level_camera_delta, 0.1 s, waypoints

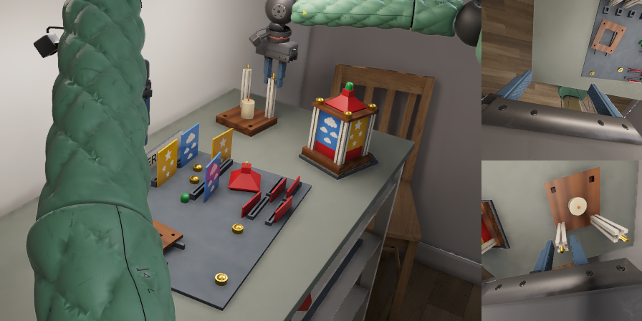R 142 574 1521, 1 100 0, -79 1 61, 32. L -144 369 665, 0 100 0, 52 0 85, 110. Base. Camera 709, 4 48 87, 100 -8 0

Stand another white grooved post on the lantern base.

R490450489499499501503 L500501499500500500500 B500500500
